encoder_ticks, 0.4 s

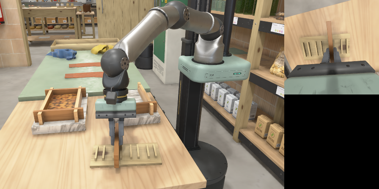R joints 49 71 6 42 2 58 -41, 573 -534 51, 20 -3 -98, -13 -99 0, 11. Torso joints 495. Camera 1165 -585 443, -90 19 -39, 20 98 1
2609,2857,2120,2521,2065,2712,1581,11,495

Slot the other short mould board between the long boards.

2627,2692,2090,2757,2089,2629,1688,0,495
